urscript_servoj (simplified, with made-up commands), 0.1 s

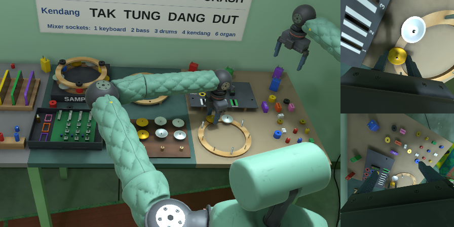R joints 109 30 -93 73 -77 100 -94, 922 -173 281, 0 0 -100, -68 -73 0, 110. L joints 95 36 -97 100 93 -85 4, 793 100 20, 0 0 -100, -86 -51 0, 47. Torso joints 516. Base. Camera -487 271 1166, 74 1 -67, 10 -99 10
right: servoj([1.9028, 0.5270, -1.6262, 1.2696, -1.3360, 1.7535, -1.6345])
right: rq_move(0)
left: servoj([1.6640, 0.6248, -1.6981, 1.7423, 1.6259, -1.4819, 0.0763])
left: rq_move(146)
set_torso([0.516])
set_base([0.000, 0.000, 0.0000])

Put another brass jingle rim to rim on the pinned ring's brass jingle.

left: servoj([1.6627, 0.6239, -1.6981, 1.7411, 1.6259, -1.4818, 0.0759])
left: rq_move(115)
set_base([0.000, 0.000, 0.0004])
